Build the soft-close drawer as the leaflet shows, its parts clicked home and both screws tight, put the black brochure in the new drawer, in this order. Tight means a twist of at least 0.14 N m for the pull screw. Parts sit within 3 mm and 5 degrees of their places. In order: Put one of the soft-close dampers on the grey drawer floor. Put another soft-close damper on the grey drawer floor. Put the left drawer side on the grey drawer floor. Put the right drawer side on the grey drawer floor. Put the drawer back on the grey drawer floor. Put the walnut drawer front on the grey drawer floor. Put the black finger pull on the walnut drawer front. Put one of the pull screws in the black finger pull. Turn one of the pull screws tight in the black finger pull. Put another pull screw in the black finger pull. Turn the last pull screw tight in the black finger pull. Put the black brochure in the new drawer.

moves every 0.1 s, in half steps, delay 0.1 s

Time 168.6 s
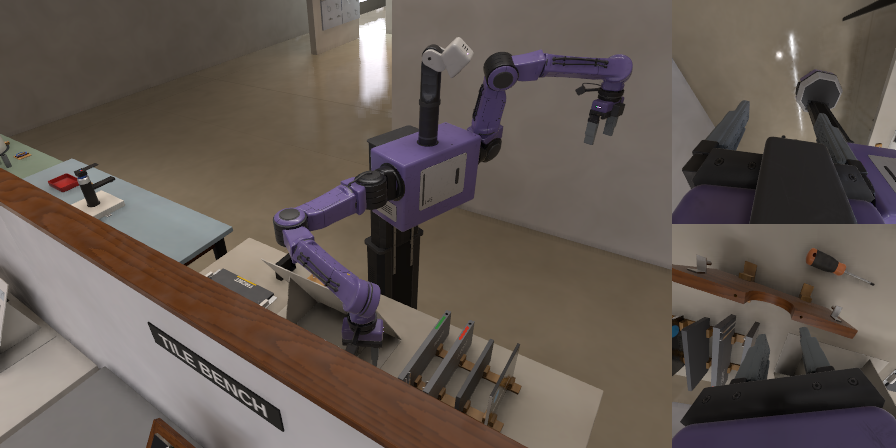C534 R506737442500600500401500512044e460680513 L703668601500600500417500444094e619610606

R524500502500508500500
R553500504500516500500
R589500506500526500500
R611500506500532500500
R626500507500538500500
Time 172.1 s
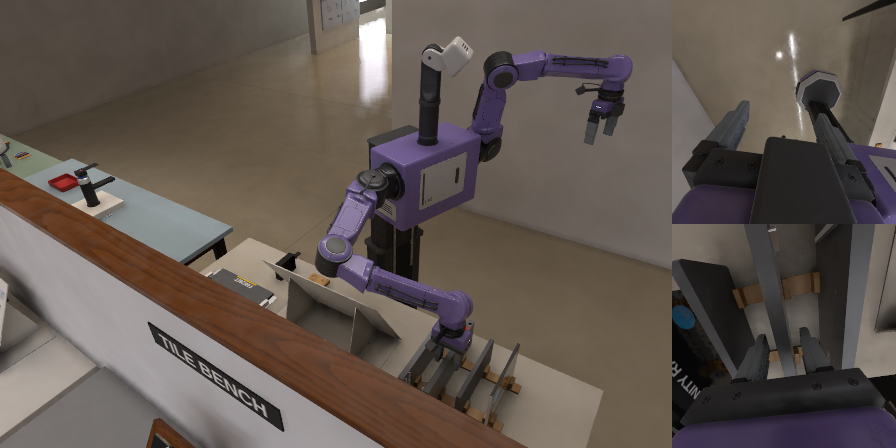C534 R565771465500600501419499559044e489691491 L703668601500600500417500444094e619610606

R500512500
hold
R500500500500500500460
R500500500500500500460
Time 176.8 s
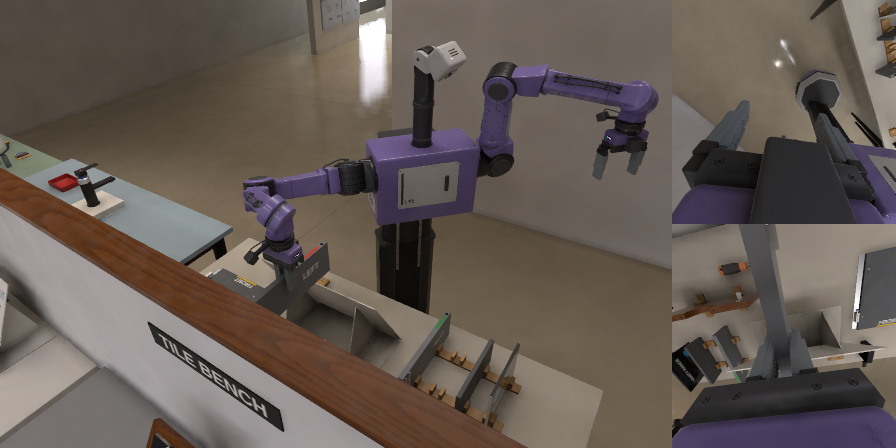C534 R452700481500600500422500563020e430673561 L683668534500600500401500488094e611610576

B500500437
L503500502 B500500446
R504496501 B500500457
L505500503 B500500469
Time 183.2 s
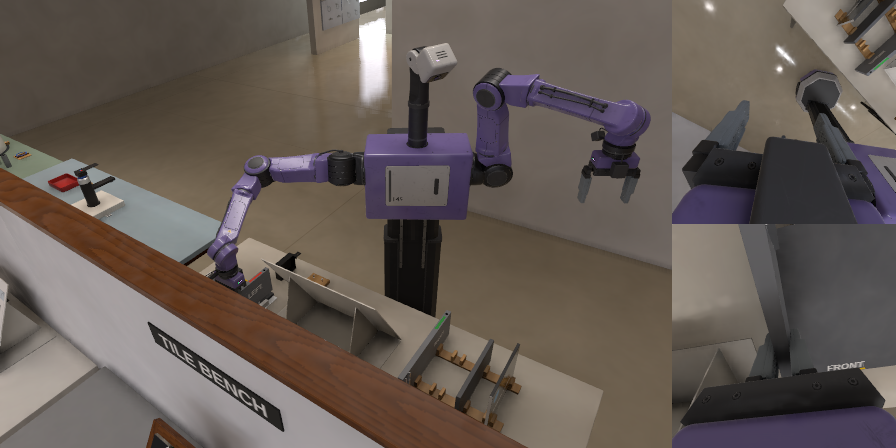C534 R402767531500600500418500557020e424685607 L665668509500600500401500510094e604610567

R502506501500502500500
R501516503
R501524503
R500524500
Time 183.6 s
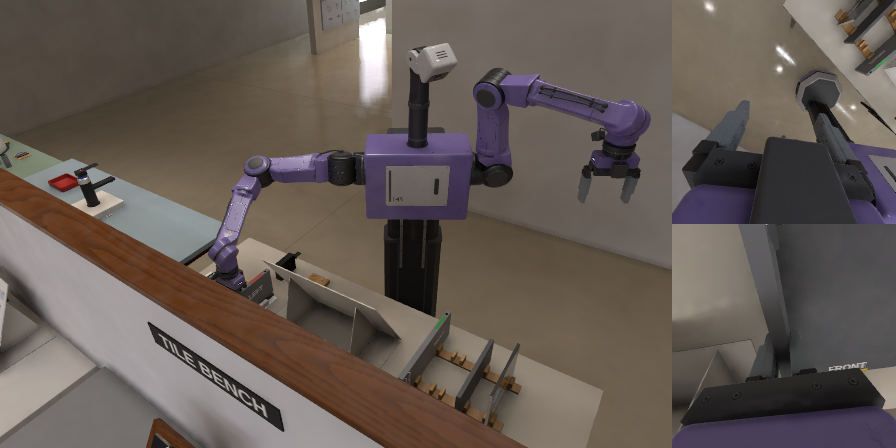C534 R402770531500600500418500557020e423685606 L665668509500600500401500510094e604610567

R500524500
R500520500
R500522500
hold
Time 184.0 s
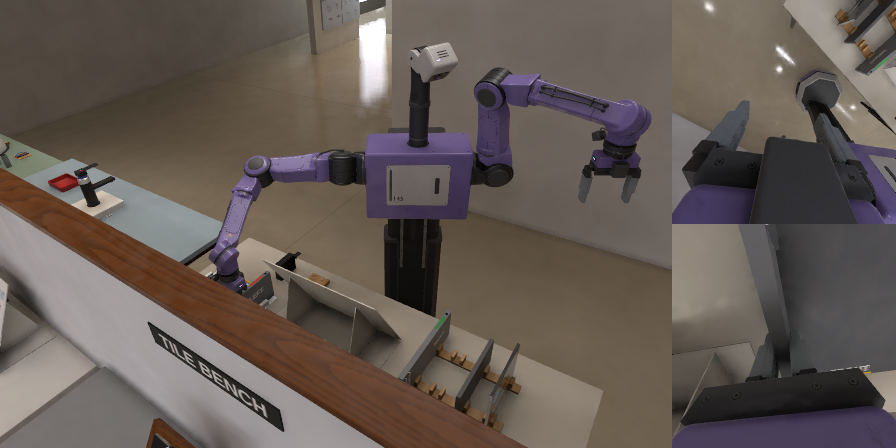C534 R402771531500600500418500558020e423684605 L666668509499600499401500510094e604610567

hold
hold
R502506501
R501494503
R502492501e499494509
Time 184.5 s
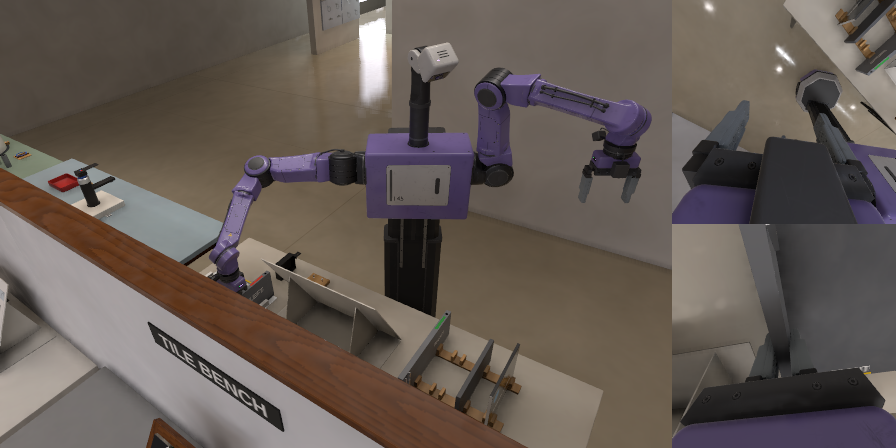C534 R402771531500600499418500558020e423685606 L665668509500600499401500510094e604610567

R502490501
R502490501500500500500
hold
hold
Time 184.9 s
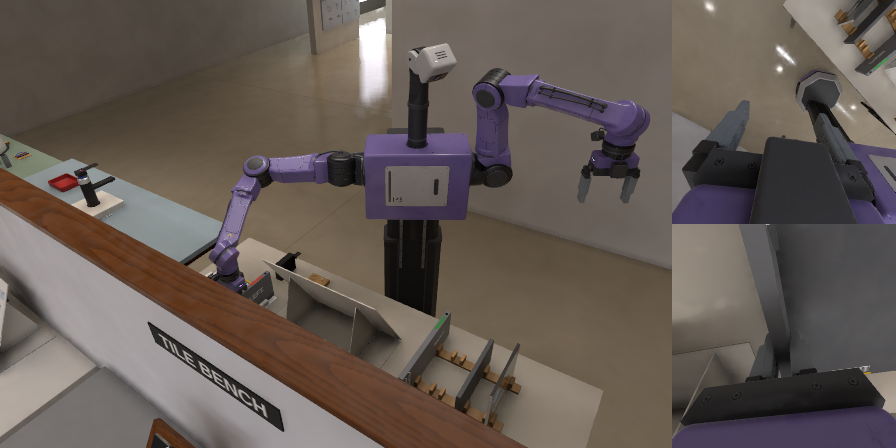C534 R402771531500600499418500558020e423684606 L665668509500600500401500510094e604610567

hold
R502496501500500500516
hold
hold
hold
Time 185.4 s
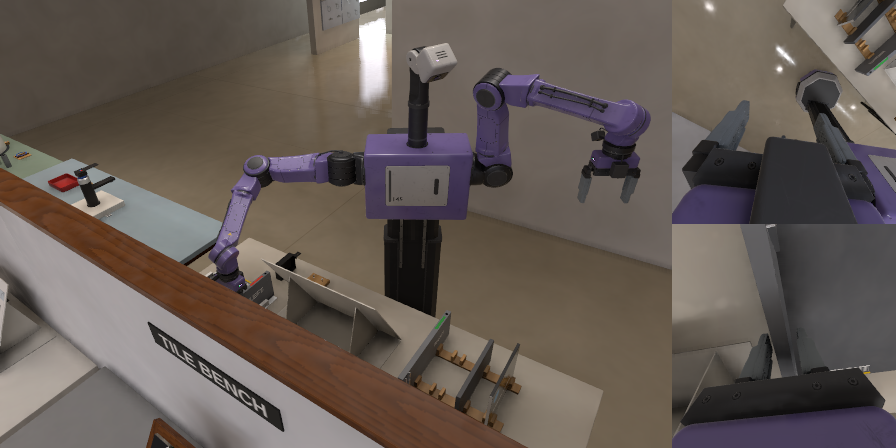C534 R402770531500600499418500558036e423684606 L665668509500600500401500510094e604610567

R500502500
hold
hold
hold
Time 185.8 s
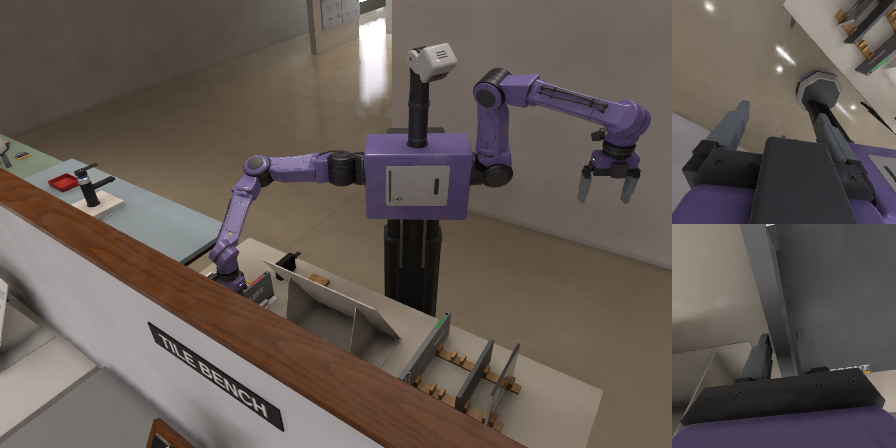C534 R402770531500600499418500558036e423684606 L665668509500600500401500510094e604610567

R502474501
R500448500
R500418500
R500402500500496500500
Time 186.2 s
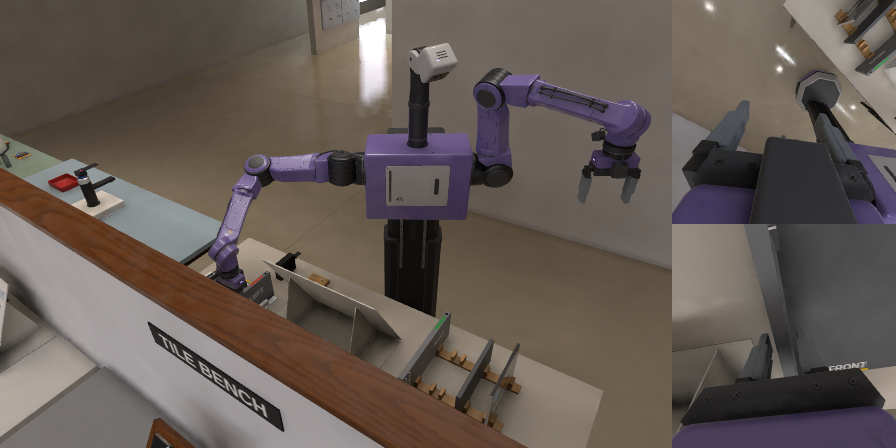C534 R402765531500600499418500558036e424684609 L665668509500600500401500510094e604610567

R500386500500492500500
R500376500502488501508
R501370498502486501500
R503370499503484499500
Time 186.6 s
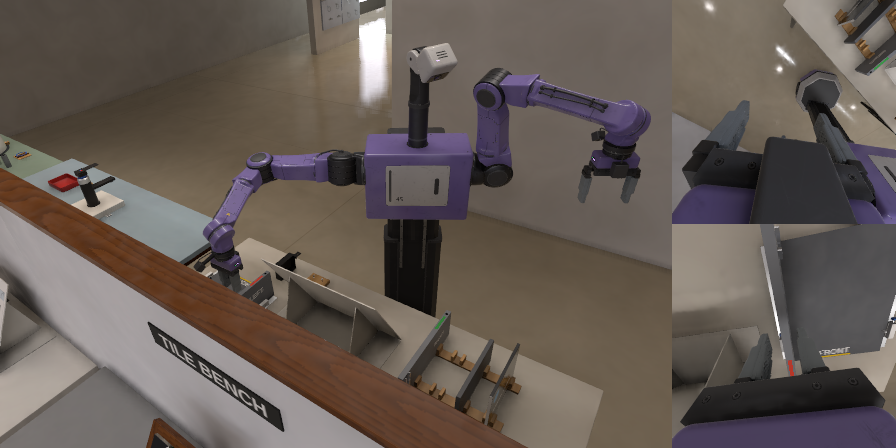C534 R402744531499600499415500553044e425683613 L665668509500600500401500510094e604610567

R509378496501480498500
R519388495501476498500
R534404489500472500500
R549418487502466501500
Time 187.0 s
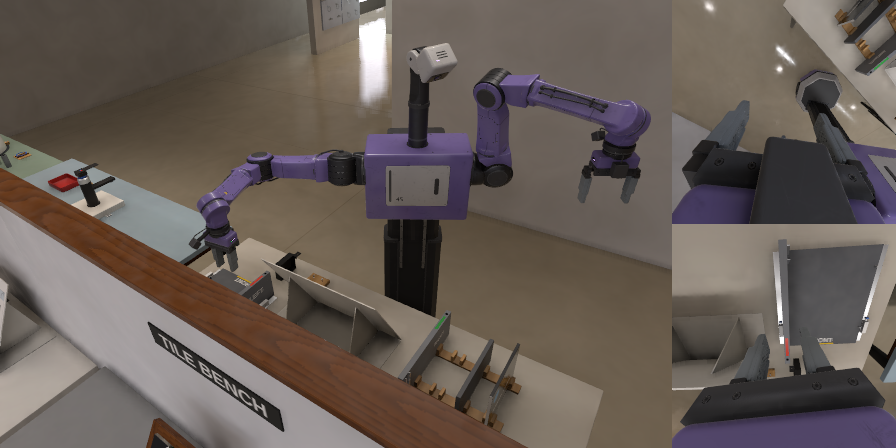C534 R404723531500600499409500542044e424682611 L665668509500600500401500510094e604610567

R567436481502458501500
R581452475503452499500
R598470471501446498500
R611484467501442498500
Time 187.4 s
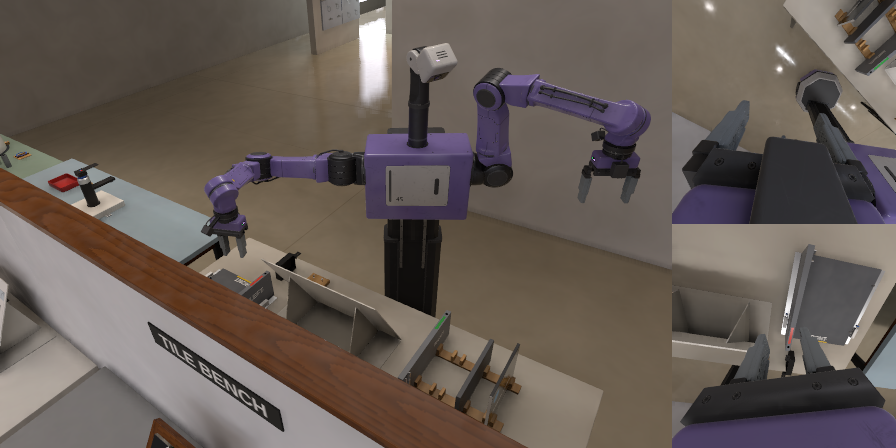C534 R416712527500600499402500517044e423680607 L665668509500600500401500510094e604610567

R621494466500438500500
R624498465500436500500
R627500464501436498500
R625500463501436498500
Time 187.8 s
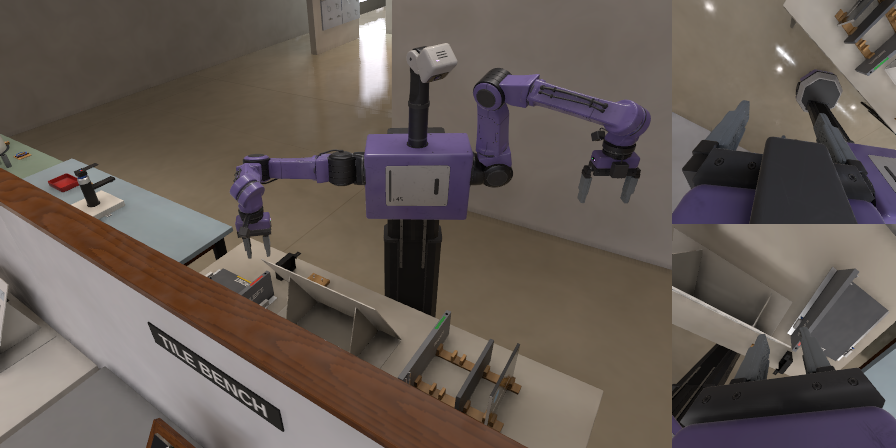C534 R437710521499600499402499479044e423678599 L665668509500600500401500510094e604610567

R627502464501436498500
R625500463501436498500
R628500462499434497500e511492409
R628500462498434499500e519494403
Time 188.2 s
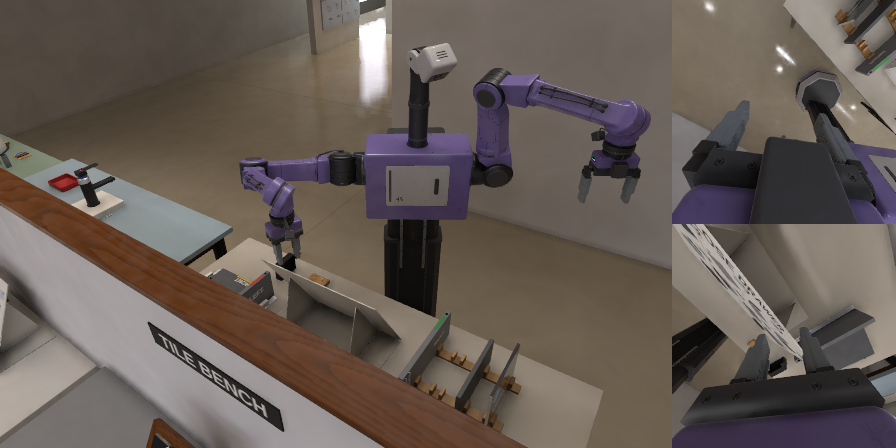C534 R460710514500600500418500442044e424675585 L665668509500600500401500510094e604610567

R628502462499436497500e524494401
R626500461498436499500
R626500461501436498500
R628502462500436500500
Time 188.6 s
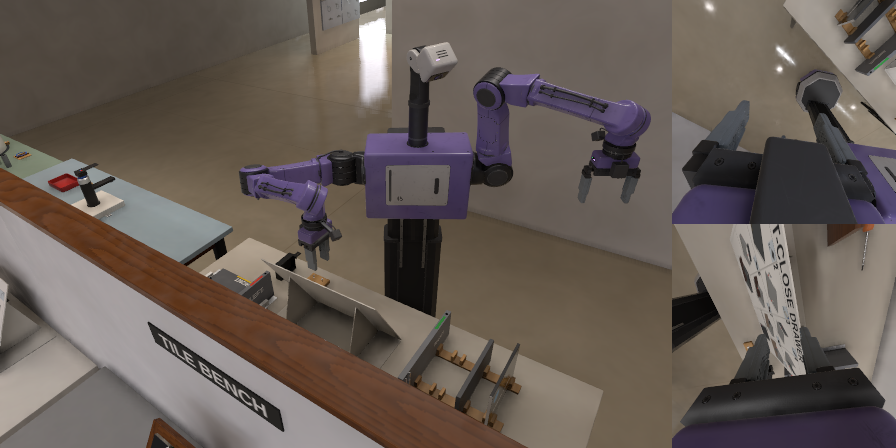C534 R483710507500600500448500415044e429673566 L665668509500600500401500510094e604609567

R627504464501436498500
R625508463499436497500
R619518465499436497500
R617528465498438499500
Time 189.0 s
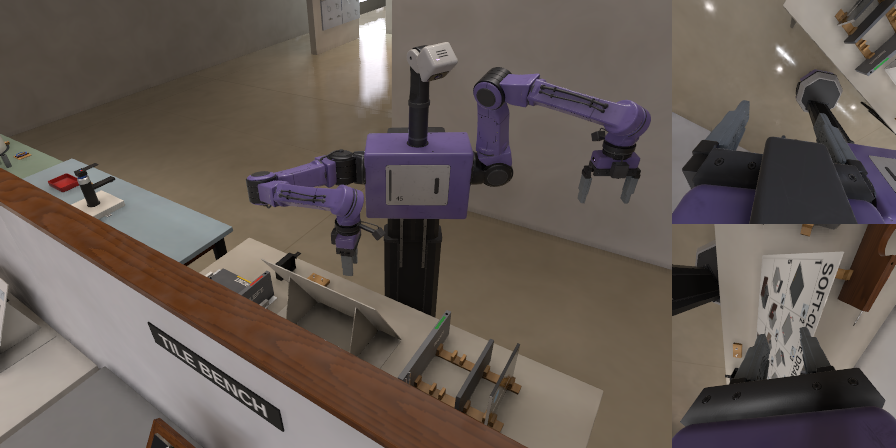C534 R505711501500600501486501401044e441671548 L665668509500600500401500510094e604609567

R611540467498438499500
R608550468499440497500e577518434
R603564469499440497500e578526441
R599574469499440497500e579534446
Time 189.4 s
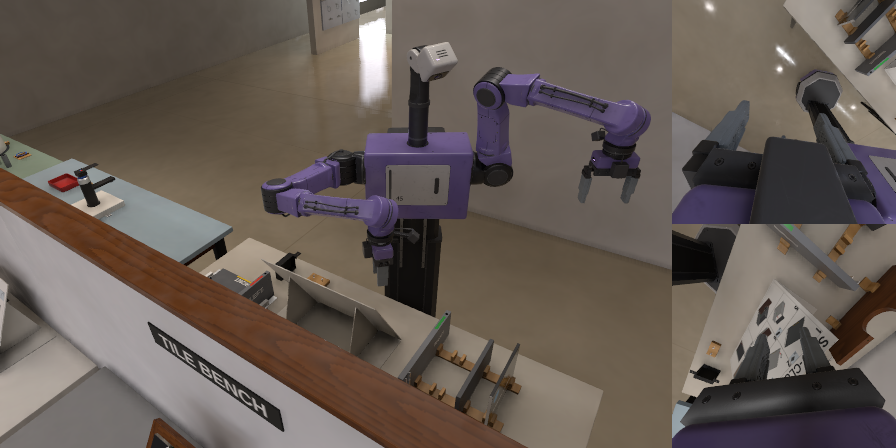C534 R525718495500600501524501403044e455673536 L665668509500600499401500510094e604610567

R595582471498440499500
R594588473498442499500
R592590472498442499500
R590590471498444499500
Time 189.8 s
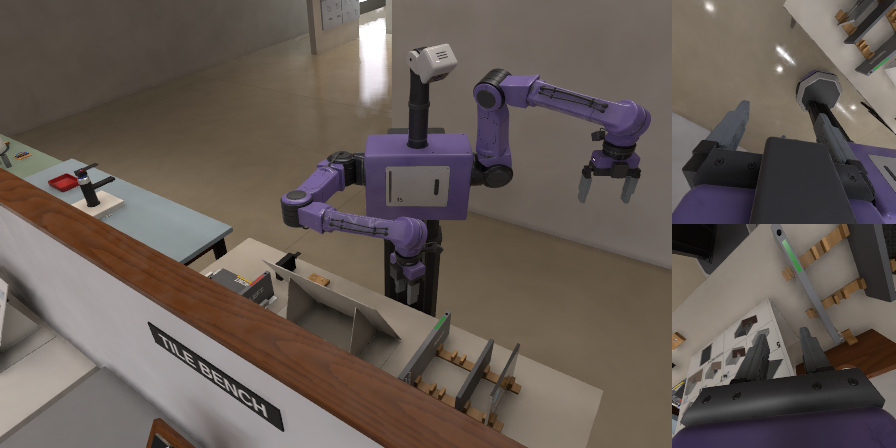C534 R542733490499600501558501418044e470678528 L665668509500600499401500510094e604611567

R579586474499450497500
R565582480499460497500
R540574486497474498500
R520562493497486498500
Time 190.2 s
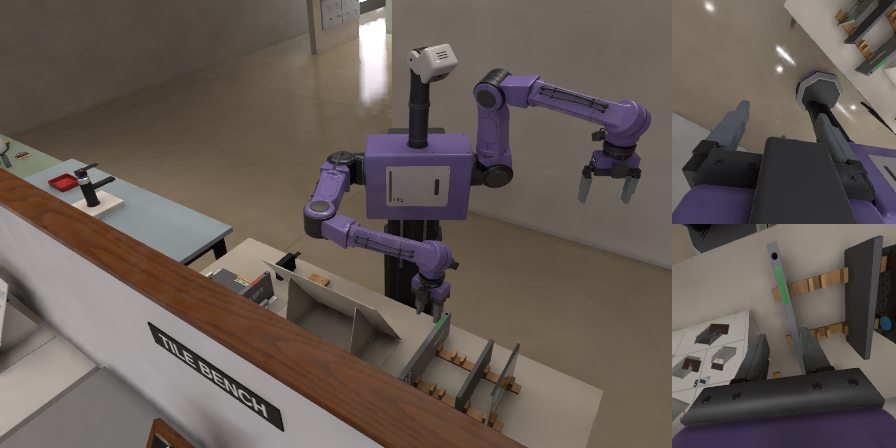C534 R556748486500600501579501439044e483685524 L665668509500600500401500510094e604611567

R506540497
hold
hold
hold
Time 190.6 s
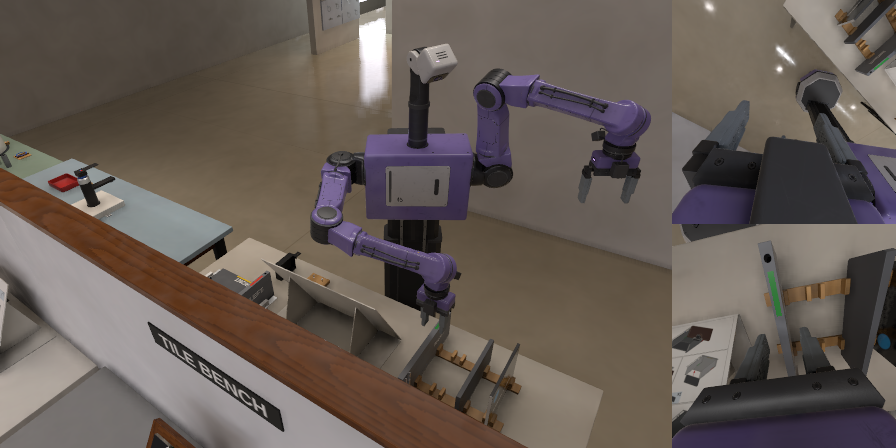C534 R557755486500600500582500442044e484687524 L665668509500600500401500510094e604611567

hold
hold
R498500499
R498502499
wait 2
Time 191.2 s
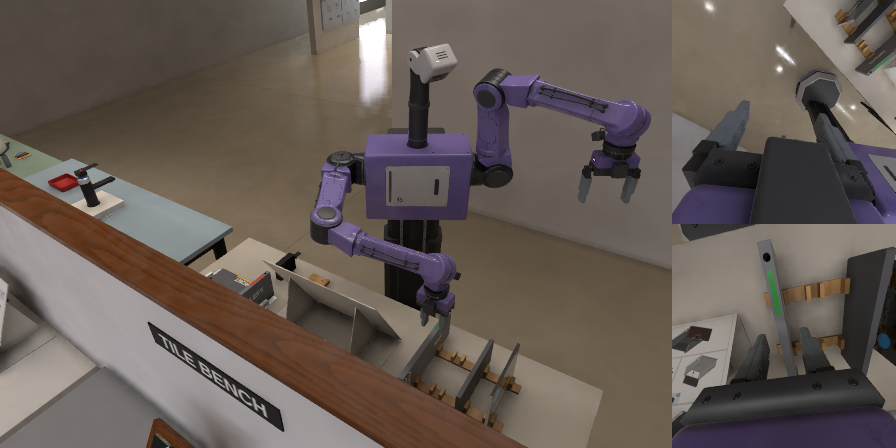C534 R557755486500600500581500442044e484687524 L665668509500600500401500510094e604611567

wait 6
R489512491
R480524482
R476542477
R480550482e500532504
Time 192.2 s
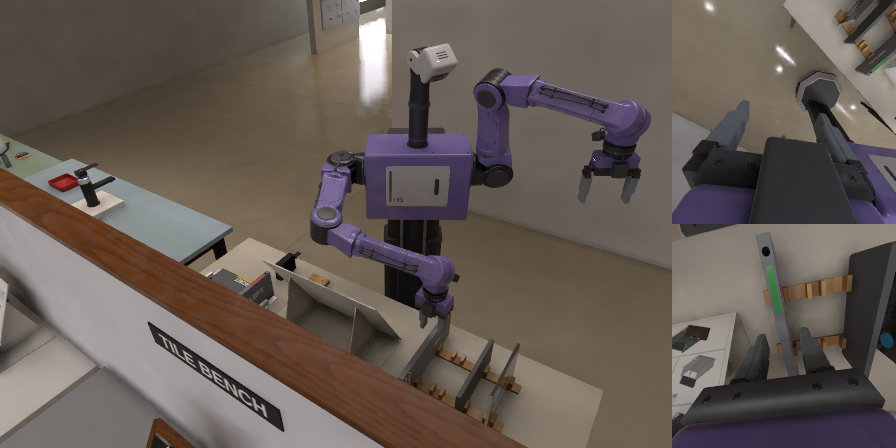C534 R555757484500600500582500442044e483689525 L665668509500600500401500510094e604611567

R488560489
R495564497
R500556500
R502542501
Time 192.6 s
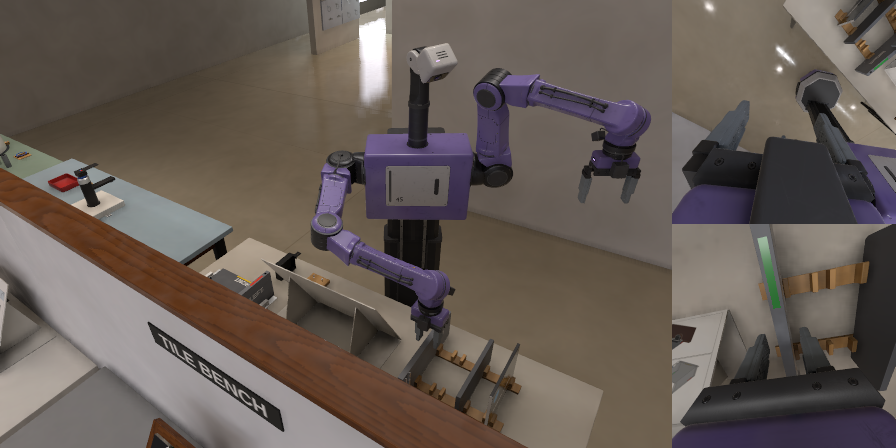C534 R553768482500600500581500442044e484696526 L665668509500600500401500510094e604610567

R502522501500500500500
R500510500
hold
R500500500500500500460
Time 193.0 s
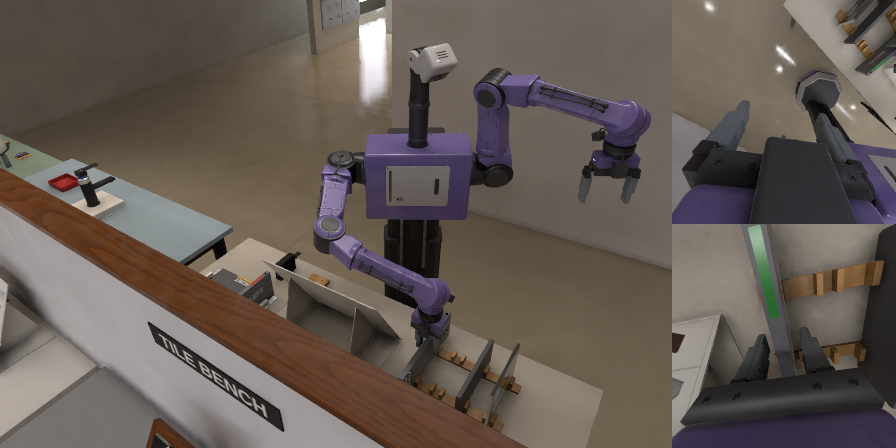C534 R554772482500600500581500442044e485697526 L665668509500600500401500510094e604610567

R499500502500500500460
R499500502500500500464
hold
hold
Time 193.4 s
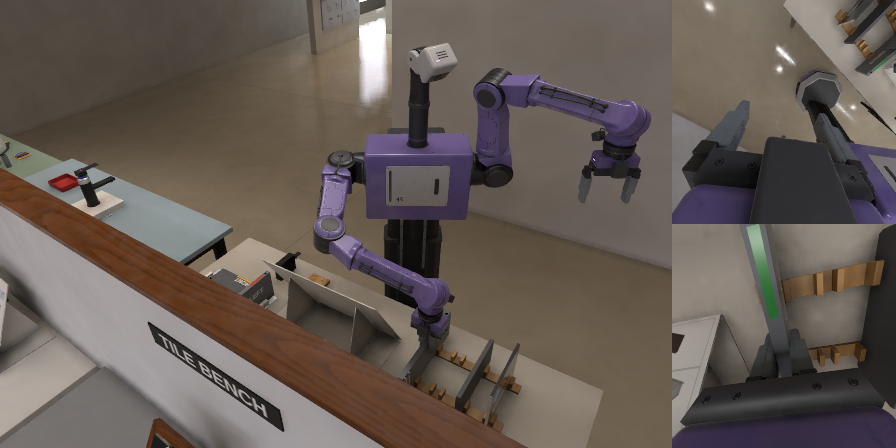C534 R554772482500600500581500442020e485697526 L665668509500600500401500510094e604610567

hold
R500476500
R500452500
R499420497500502500500
R498400496500506500500
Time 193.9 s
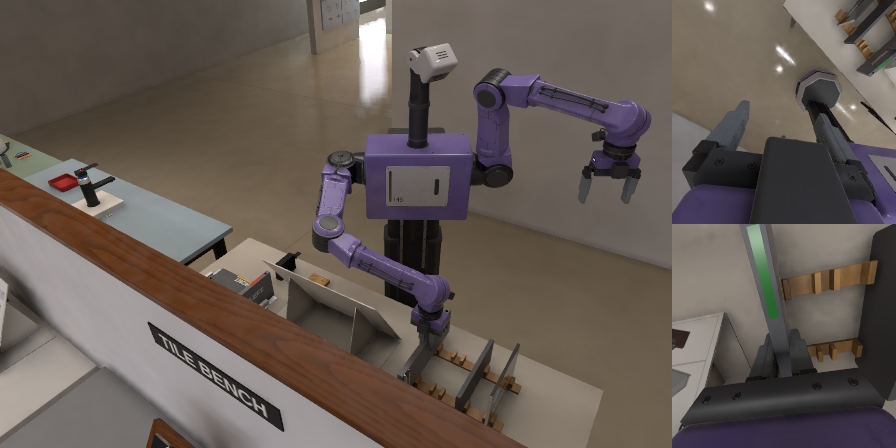C534 R553766482500600501581500442020e484693525 L665668508500600500401500510094e604610567

R491390488499516502500
R484388479499528502500
R477388468500542500500e489454498
R472386461500554500500e491454499
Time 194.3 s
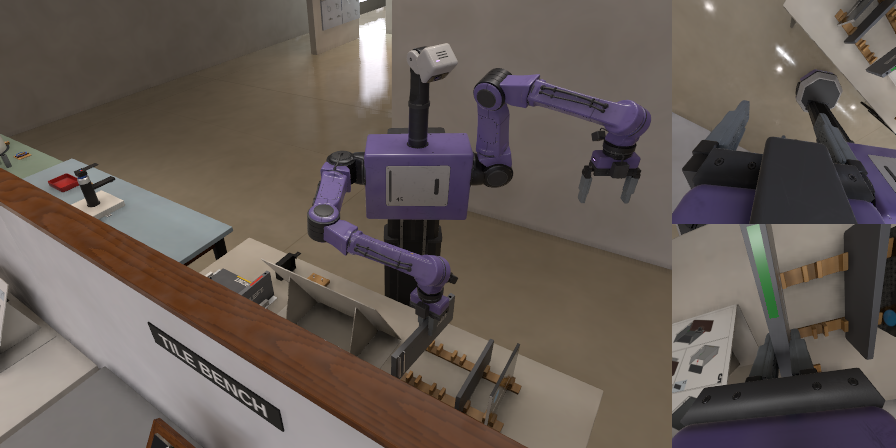C534 R551746479500600500571500430020e481683524 L665668509500600500401500510094e604610567

R467384458500560500500
R465384457499562502500
R466384455499560502500
R466384455500560500500
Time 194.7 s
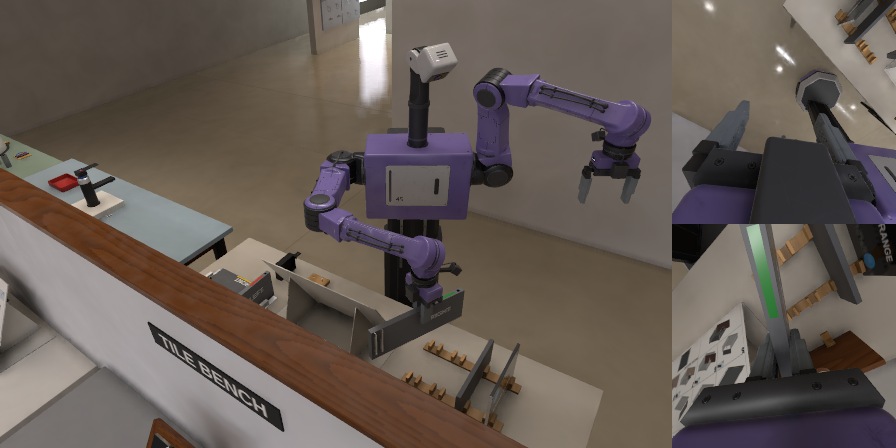C534 R545726471500600501540501408020e481674525 L665668509500600500401500510094e604610567

R465386457498562499500
R462390458497562501500
R456400463499564502500
R448412470499566502500
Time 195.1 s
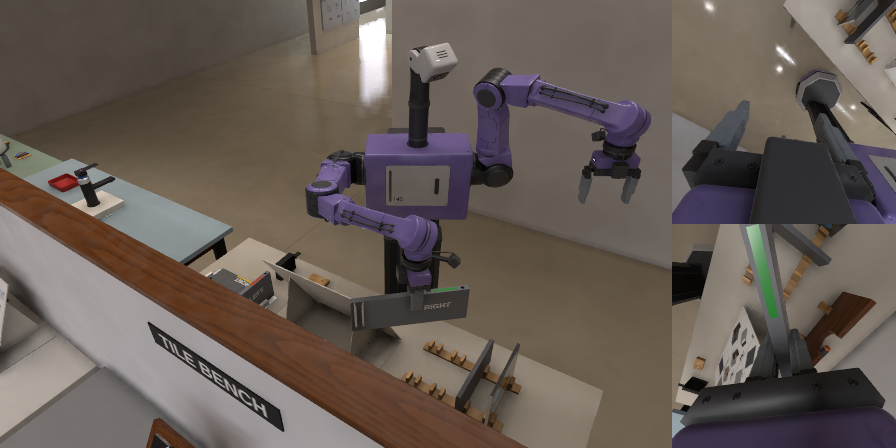C534 R538707463500600500501500400020e484664526 L665668509500600500401500510094e604610567

R436428479500572500500
R425442487500574500500
R413460494500578500500
R404474503499580502500
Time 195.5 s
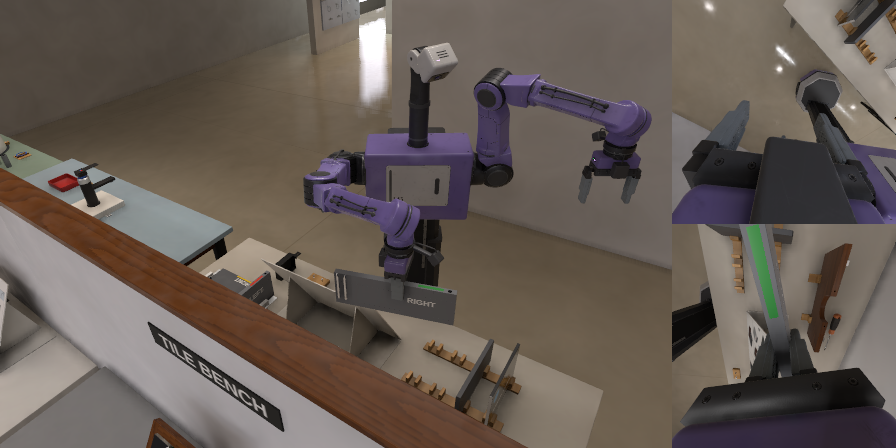C534 R525696460501600500456501410020e479659528 L665668509500600500401500510094e604610567

R393490510499584502500e424512521
R387498516500586500500e415518527
R383506518500588500500
R382506520502590501500
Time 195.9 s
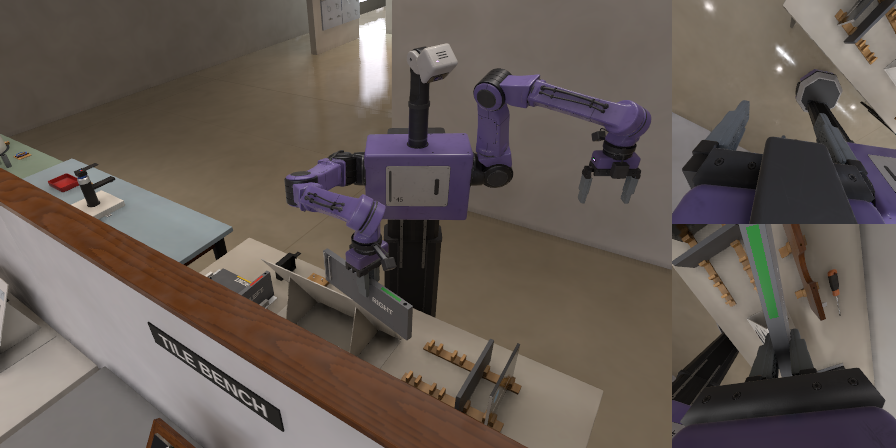C534 R506695462501600499416500446020e464661532 L665668509500600500401500510094e604610567

R381508522502590501500
R381508522502590501500
R380508521500588500500
R380508521500588500500
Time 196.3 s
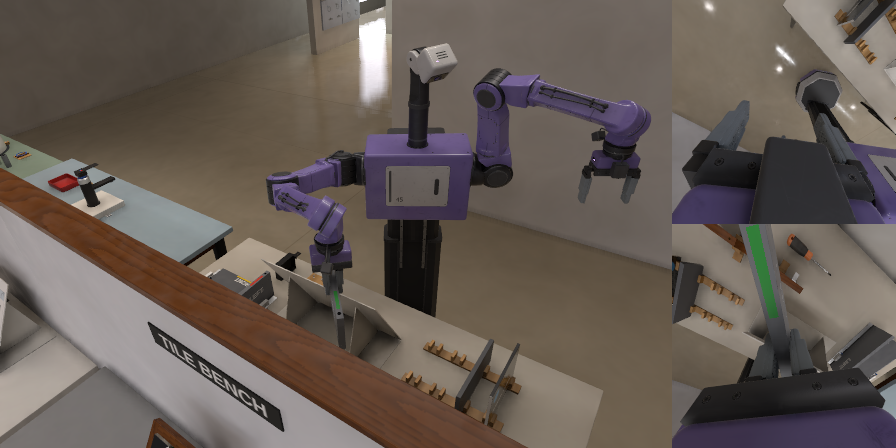C534 R484697465500600500400500500020e451665540 L665668509500600500401500510094e604610567

R381508522500588500500
R381508522502590501500
R384508521502588501500e461520535
R392506519502582501500
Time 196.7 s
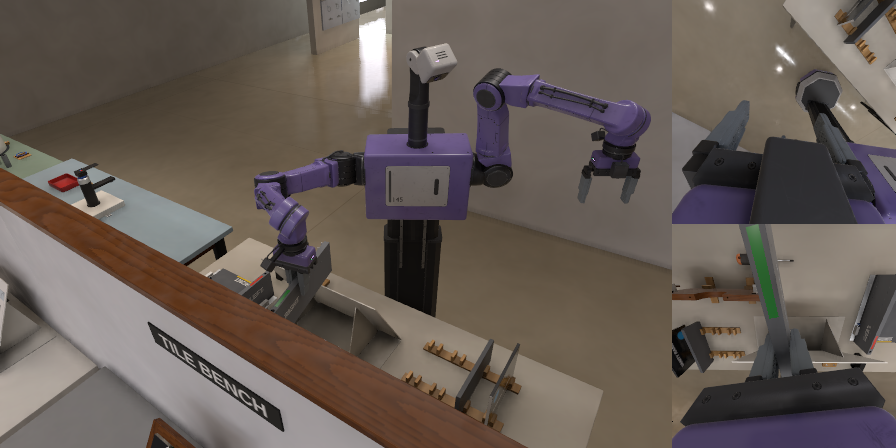C534 R462699469500600499416500554020e442668547 L665668509500600500401500510094e604610567

R410506515500568500500
R433502512500550500500
R463500509500528500500
hold
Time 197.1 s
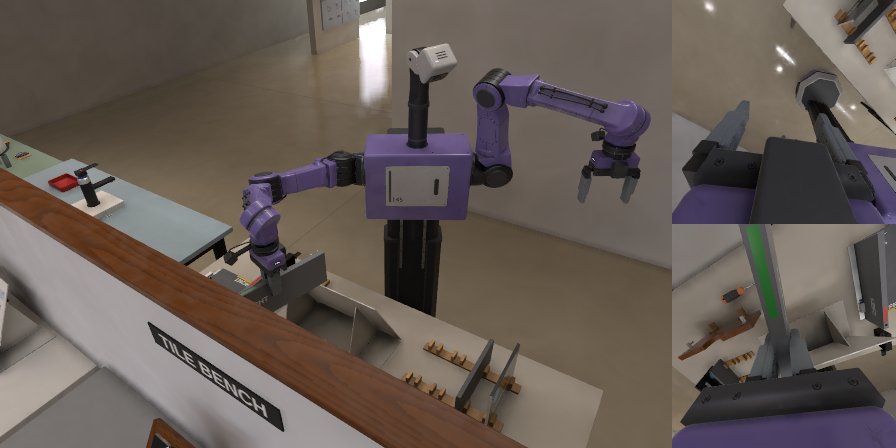C534 R449700471500600500439500580020e439670551 L665668509500600500401500510094e604610567

hold
hold
hold
hold
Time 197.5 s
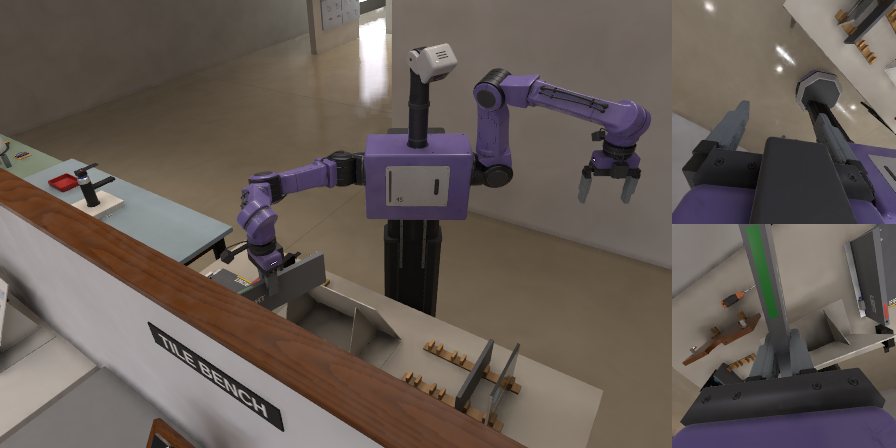C534 R449700471500600500440500580020e439670551 L665668509500600500401500510094e604610567

hold
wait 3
B500500496
B500500484
R501496503 B500500467
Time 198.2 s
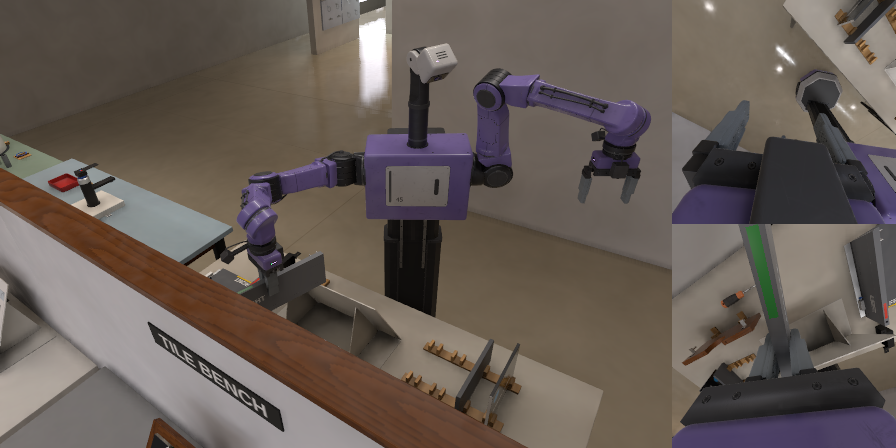C534 R448700472500600500441500580020e438670553 L665668508500600500401500511094e604610566

R495496504501502498500 L497498501 B500500450
L493498501 B500500438
R493498506 B500500431
B500500429
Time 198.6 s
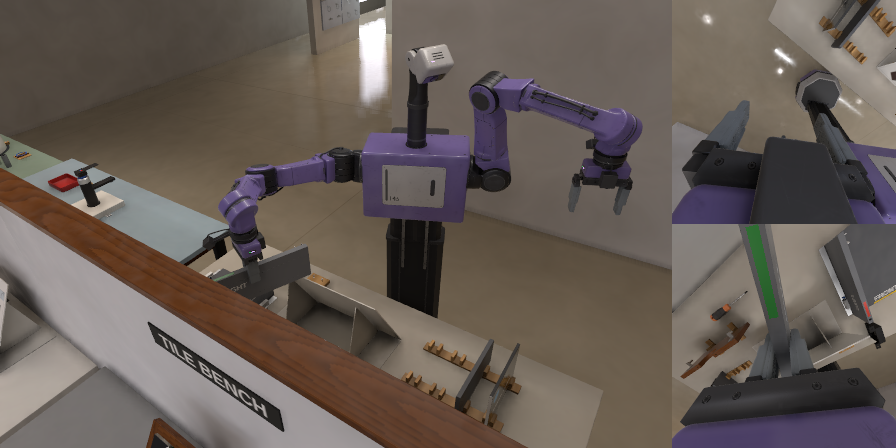C534 R429700490500600500454500589020e431670574 L648668493500600500403500526094e596610559

L502500501 B500500432
B500500440
B500500452
R504496499 L504500501 B500500467
